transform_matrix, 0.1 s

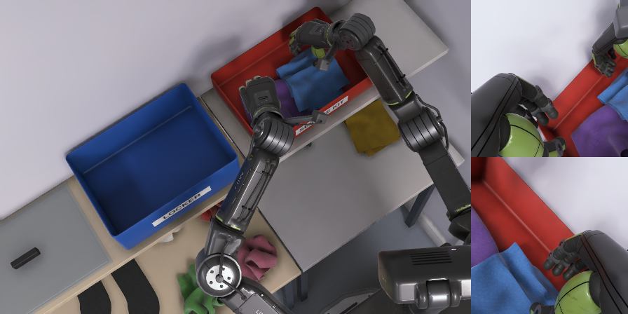R 677 -187 448, 5 8 -100, 94 33 7, 43, tips 15 18 124, 21 76 125, 4 76 125, -13 77 122, -27 78 110. L 581 -6 572, 29 -12 -95, -89 34 -31, 23, tips 15 -28 124, 21 -66 125, 4 -66 125, -12 -66 122, -28 -68 109. Base. Camera -20 321 1932, 36 -13 -92, -55 -83 -10
right matrix: -0.330 0.943 0.052 0.677 0.942 0.325 0.079 -0.187 0.058 0.075 -0.996 0.448; gripper: 0.043; thumb: 0.015 0.018 0.124; index: 0.021 0.076 0.125; middle: 0.004 0.076 0.125; ring: -0.013 0.077 0.122; little: -0.027 0.078 0.110
left matrix: -0.356 -0.889 0.287 0.581 -0.934 0.337 -0.115 -0.006 0.006 -0.309 -0.951 0.572; gripper: 0.023; thumb: 0.015 -0.028 0.124; index: 0.021 -0.066 0.125; middle: 0.004 -0.066 0.125; ring: -0.012 -0.066 0.122; little: -0.028 -0.068 0.109
base: 0.000 0.000 0.000

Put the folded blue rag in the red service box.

right matrix: -0.330 0.943 0.051 0.678 0.943 0.325 0.075 -0.187 0.054 0.073 -0.996 0.443; gripper: 0.044
left matrix: -0.356 -0.889 0.287 0.581 -0.934 0.337 -0.115 -0.007 0.006 -0.309 -0.951 0.572; thumb: 0.015 -0.027 0.124; index: 0.021 -0.067 0.125
